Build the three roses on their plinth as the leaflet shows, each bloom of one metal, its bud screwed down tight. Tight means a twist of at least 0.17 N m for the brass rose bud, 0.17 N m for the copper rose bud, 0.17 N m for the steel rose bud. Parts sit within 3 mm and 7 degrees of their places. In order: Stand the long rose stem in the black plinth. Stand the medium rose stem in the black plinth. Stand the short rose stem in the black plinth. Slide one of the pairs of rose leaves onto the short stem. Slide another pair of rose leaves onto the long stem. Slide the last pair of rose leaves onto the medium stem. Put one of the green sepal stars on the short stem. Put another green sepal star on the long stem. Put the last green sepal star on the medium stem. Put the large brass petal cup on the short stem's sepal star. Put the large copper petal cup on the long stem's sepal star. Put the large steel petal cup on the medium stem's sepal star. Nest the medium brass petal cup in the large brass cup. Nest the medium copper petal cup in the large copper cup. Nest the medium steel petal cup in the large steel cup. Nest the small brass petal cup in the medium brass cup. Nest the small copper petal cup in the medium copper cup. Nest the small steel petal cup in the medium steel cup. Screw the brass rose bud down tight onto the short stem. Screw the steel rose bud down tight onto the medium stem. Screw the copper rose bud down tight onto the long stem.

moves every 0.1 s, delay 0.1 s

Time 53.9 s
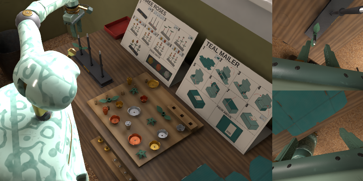C546 R574725330500600500529500404110e522683279 L427737575501600498458499409036e396676512

L505487448500493500500e464478479
L511497446499493500500
L515505445499493500500
L518511447499493500500
L521515449499493500500
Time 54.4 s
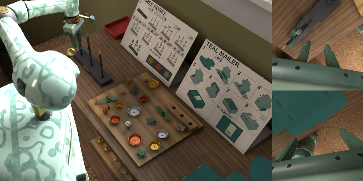C546 R574725330500600500529500404110e522683279 L432734548501600500470500405036e379665502

L524519451499493500500e501498500
L527521454499493500500e506503505
L529524456499493500500e512506510
L530525458499494500500e518509514
L532526461499494500500e523514517
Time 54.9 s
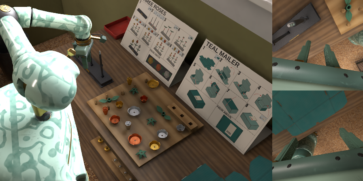C546 R574725330501600500529500404110e522683279 L446745523500600500483500401036e380664503

L533528463500493500500e528520519
L534528465500493500500
L536528468500493499500
L534526473500493499500
L528520480500493500500
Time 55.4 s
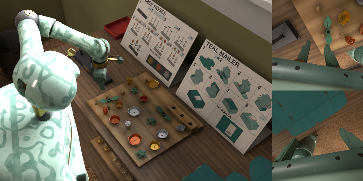C546 R574725330501600500529500404110e522683279 L464760504500600500495500400036e396676512

L519512488500495500500
L508505495
hold
hold
hold
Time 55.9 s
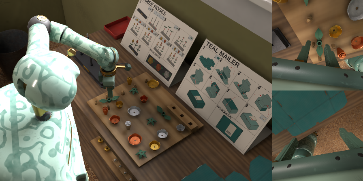C546 R574725330501600500529500404110e522683279 L471765500500600500501500400036e405684515

hold
L498503498500506500500
L497507496500513500500
L498509495500516500500
L498509496500516500500
L498510497500513500500
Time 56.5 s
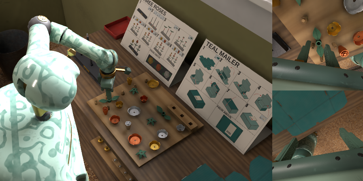C546 R574725330501600500529500404110e522683279 L470767499500600500486500401036e406684515

L498512497500509500500
L498512498
L499511500
L500507500
hold
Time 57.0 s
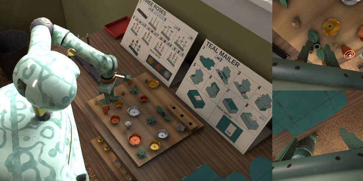C546 R574725330501600500529500404110e522683279 L469774498500600500472500404036e407687515

hold
L499499500
hold
hold
L500500500500501500464
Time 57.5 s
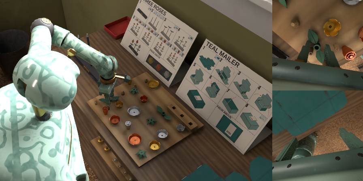C546 R574725330501600500529500404110e522683279 L469774498500600500472500404036e407687515

hold
hold
hold
L499497500
L499487500
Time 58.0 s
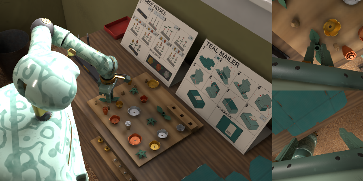C546 R574725330501600500529500404110e522683279 L470774498500600500471500404017e407687515

L500477500
L499474501500503500500
L498474505500506500500
L497468513500508500500
L495461521500510500500
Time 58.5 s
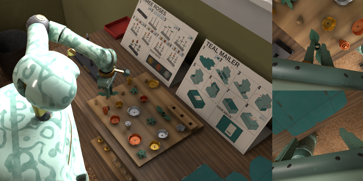C546 R574725330501600500529500404110e522683279 L469764499500600500467500406017e404682515

L494458527500512501500
L493457530500512501500
L493459532500511500500e485490494
L493461534500511500500e488494495
L491463537500512501500e493497497
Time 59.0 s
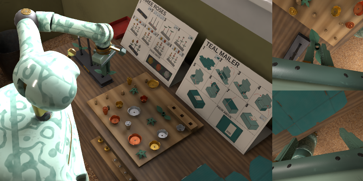C546 R574725330500600500529500404110e522683279 L466742513500600500448500414017e395674512

L491464538500512501500
L490467540500511500500
L489470541501511500500
L488474543501511500500
L486478545501511500500
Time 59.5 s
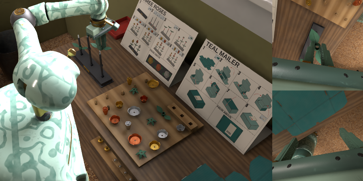C546 R574725330501600500529500404110e522683279 L461723534500600499431500428017e393673511

L483486546501512500500
L481494545501512500500
L483503536501511501500
L486508525501510501500
L492506513501506500500
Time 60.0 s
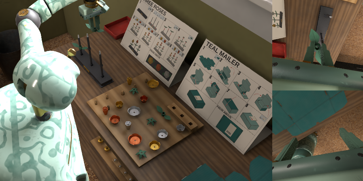C546 R574725330501600500529500404110e522683279 L453717557500600499417500444017e397675513

L497502504501502500500
hold
hold
L490501496499496499500
L481502492498493497500e479494492
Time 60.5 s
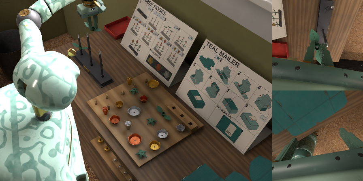C546 R574725330501600500529500404110e522683279 L451719560500600500414500449017e397675513

L480502492497493496500e479493491
L486502494497495497500
L493503497
L498504499
L500505500
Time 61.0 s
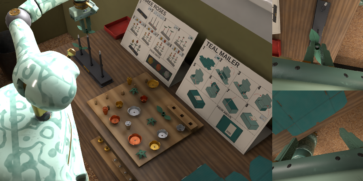C546 R574725330501600500529500404110e522683279 L443720557505600496419502441017e389672509

L499505500
L499507500
L500508500
L500509500
L500508500
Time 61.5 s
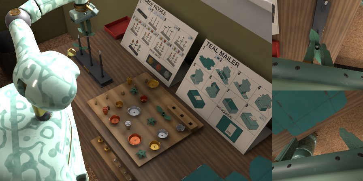C546 R574725330501600500529500404110e522683279 L443724557505600496419501441017e389672509

L499505499
hold
hold
hold
L500510501
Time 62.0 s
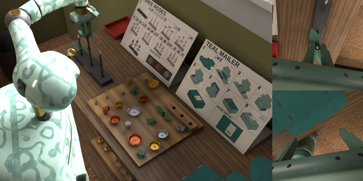C546 R574725330501600500529500404110e522683279 L443726557505600496419502441017e389672509

L500520500
L500531500
L499542502
L501504505499500500500
hold
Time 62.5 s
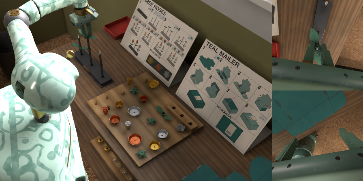C546 R574726329501600500529500404110e522683279 L444727557507600498419504441018e388672509

L500504502
hold
hold
hold
L499503501
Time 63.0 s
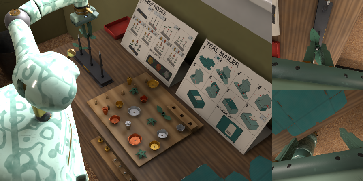C546 R574725329501600500529500404110e522683279 L444727557507600497419504441017e388672509

L499502500
L499501500
hold
L500500500498500498500
L500499500495500496500
L500499500493499494500
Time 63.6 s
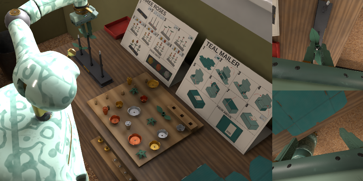C546 R574725330501600500529500404110e522683279 L444727557509599495419504441017e388672509

L500499499493499494500
L500499498493499494500
L500499499493500494500
L500499499493500494500
L500500499493499494500
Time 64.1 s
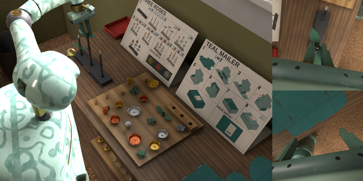C546 R574725330501600500529500404110e522683279 L444726557520596482420505440017e389673509

L500500499495499496500
hold
hold
hold
L500499499
hold
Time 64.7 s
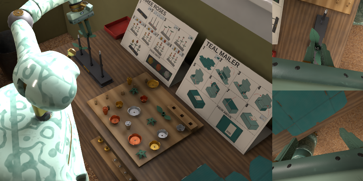C546 R574725330501600500529500404110e522683279 L444726557525594477421505438017e390674510

hold
L499503499
L499506499
L499505500
hold
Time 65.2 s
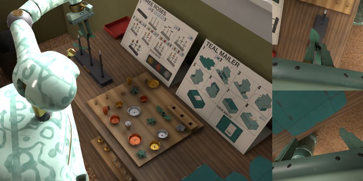C546 R574725329501600500529500404110e522683279 L444727556525594477421506438017e390674510

hold
L500501500
L499498500
L499498500499500500500
hold
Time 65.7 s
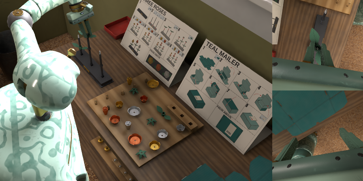C546 R574725330500600500529500404110e522683279 L444727557525594476421505438017e390674510

L499499499498500500500
L498500500
L499502500
L499505500
hold
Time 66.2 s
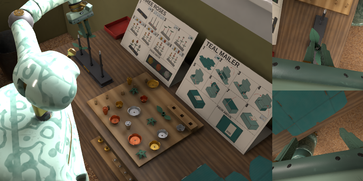C546 R574725330501600500529500404110e522683279 L444727557525593474421504438017e391674510

hold
hold
L500501499
hold
L500501500
hold
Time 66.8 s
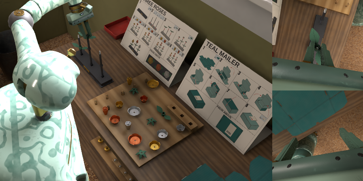C546 R574725330501600500529500404110e522683279 L444728556525593474421504438017e391674510

hold
hold
L499512500
L500526500
L500532500
L500531500
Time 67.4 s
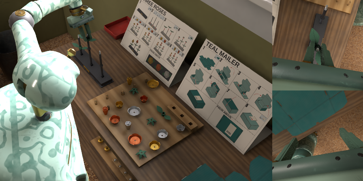C546 R574725330501600500529500404110e522683279 L444734557525593474421504438017e391675510

L499522500
L499513500
L499506500
hold
hold
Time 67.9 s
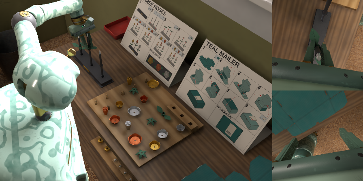C546 R574725330501600500529500404110e522683279 L443744557525593474421504438017e393676511

hold
L500501499500500501519
hold
hold
hold
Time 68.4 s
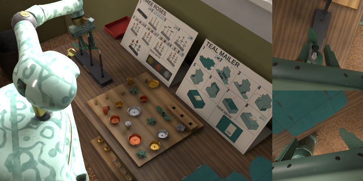C546 R574725330500600500529500404110e522683279 L443745557524594474421503438036e393676511

L500493500
L500480500
L499468500
L499461500
L500461499
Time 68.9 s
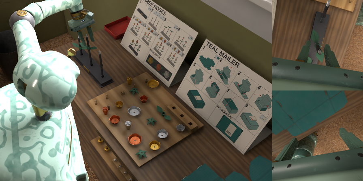C546 R574725330501600500529500404110e522683279 L443735557524594475421503438036e391675511

L501468499500499500500
L507475494501497501500
L516479484502496502500
L526483475502495503500e496498498
L534490469502494503500e500500500
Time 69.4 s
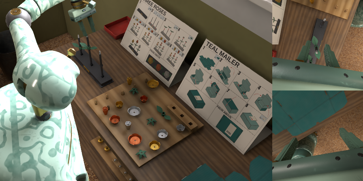C546 R574725330501600500529500404110e522683279 L448720552523595478424503435036e389672509

L538497466502494502500e505501503
L539504465502494503500
L539508465502495503500
L538513465502495503500
L537516466502494502500
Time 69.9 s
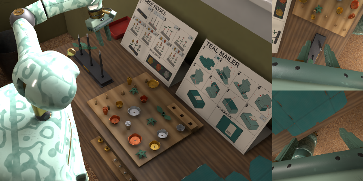C546 R574725330501600500529500404110e522683279 L469721534519597485432502427036e392673511

L536518467502494502500
L536519467502494503500
L536521467502494503500
L535523467502495503500
L534523468502495503500
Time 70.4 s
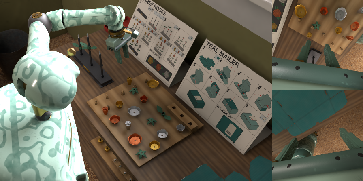C546 R574725330501600500529500404110e522683279 L488732516515598491440502420036e406680515

L534524468502494503500
L533525469502494503500
L533526469502494503500e542519496
L533526469501494503500
L533527469501494503500
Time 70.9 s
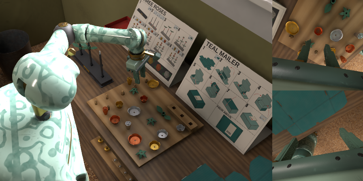C546 R574725330501600500529500404110e522683279 L507746499509600496449501414036e429693516

L532527470502494503500
L532527470502495503500
L532527469502495503500
L528523472501494503500
L522517478501494503500
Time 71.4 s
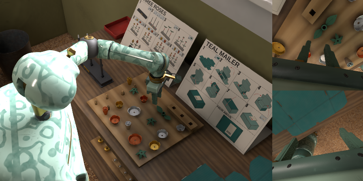C546 R574725330501600500529500404110e522682279 L524761482502600499458500409036e452703507

L513510487501496502500
L505504495
hold
hold
L500500500500500500500
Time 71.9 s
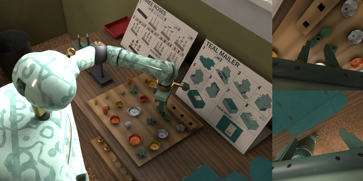C546 R574725330501600500529500404110e522682279 L529764478500600500463500407036e461706501

hold
hold
L499499500
L499500500
L499507500
L500515500
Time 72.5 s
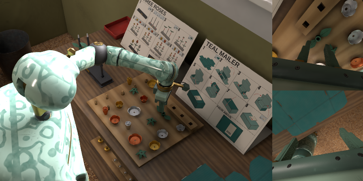C546 R574725330501600500529500404110e522682279 L529765478500600500463500407036e462706501

L500519499
L499518499
L499514500
L500509500
L500505499
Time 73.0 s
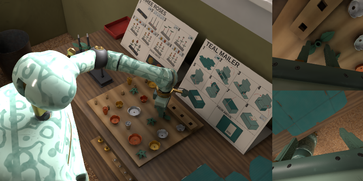C546 R574725330501600500529500404110e522682279 L529774478499600500463500407036e461710500

hold
hold
hold
hold
hold
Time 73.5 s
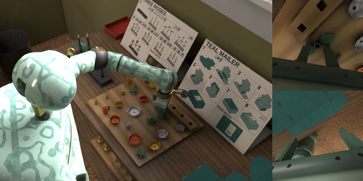C546 R574725330501600500529500404110e522682279 L529775477500600500463500407036e461711499

L499499501
hold
hold
hold
L499498500
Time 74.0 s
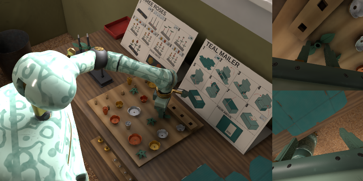C546 R574725330501600500529500404110e522682279 L529775478500600500463500407036e461711499

L498497501
L498497501
hold
hold
hold
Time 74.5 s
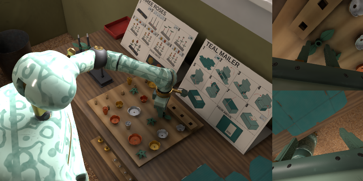C546 R574725330500600500529500404110e522682279 L529774478500600500463500407036e461710500

L500500500500500500464
hold
hold
hold
L499493499
L499481499
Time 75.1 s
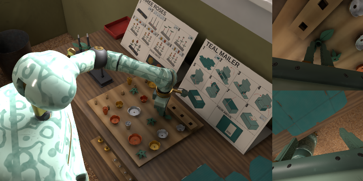C546 R574725330501600500529500404110e522682279 L529774478500600500463500407017e461710500

L498473501500499499500
L495474504500497500500
L488473511500496500500
L480468520500495500500
L473466527500494500500
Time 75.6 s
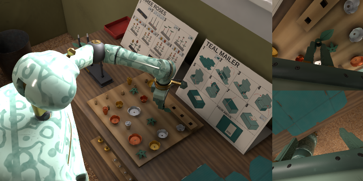C546 R574725330500600500529500404110e522682279 L526762480501600500466500406017e458704504

L469467531500494501500
L468469535500494501500
L468471537499494501500
L467474538499494501500
L466476539500494500500
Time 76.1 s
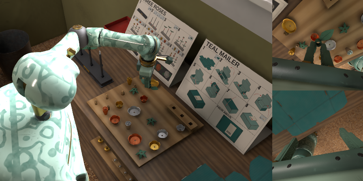C546 R574725330500600500529500404110e522682279 L511745497501600500477500403017e441693514

L465478539500494500500
L465480539500494501500
L464482540500494501500
L463484539500494500500
L460486538500494500500
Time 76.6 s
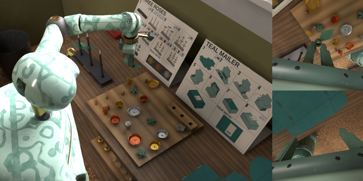C546 R574725330500600500529500404110e522682279 L493733518500600500488500401017e421685517

L458488536501494500500
L458490534501494500500
L455493532500493501500
L458497525500494501500
L465499516500494500500
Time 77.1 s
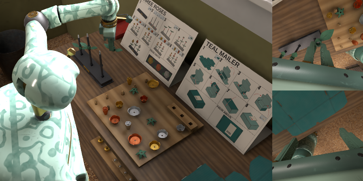C546 R574725330500600500529500404110e522682279 L470728537500600500500500400017e402678514

L477500508500495500500
L490500503
hold
hold
hold
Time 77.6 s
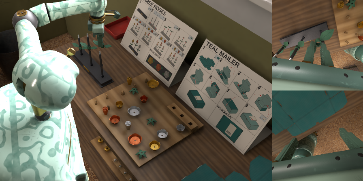C546 R574725330500600500529500404110e522682279 L460728542500600500506500400017e394675512

hold
L495500493
L491501487500501500500
L491502487e489498495
L494502491499501500500e493501497
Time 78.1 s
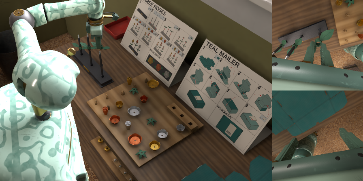C546 R574725330501600500529500404110e522682279 L458728538500600500505500400017e391674510

L497503496
L498504499
L499505500
L500505500
L500507500
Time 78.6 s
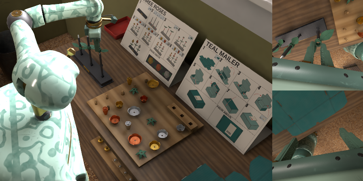C546 R574725330501600500529500404110e522682279 L457730537500600499505499400017e389674510

L500508500
L500509499
L499509499
hold
hold
